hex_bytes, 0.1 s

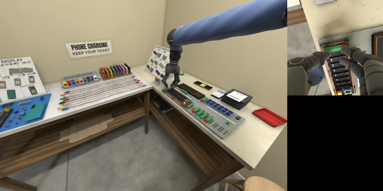R 211 411 679, 0 100 0, 97 -1 24, 24, tips 0 -24 175, 15 23 177, -15 23 177. Camera 475, 0 60 80, 100 0 0

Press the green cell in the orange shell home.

800801820800800800D00800800800800800800800800800
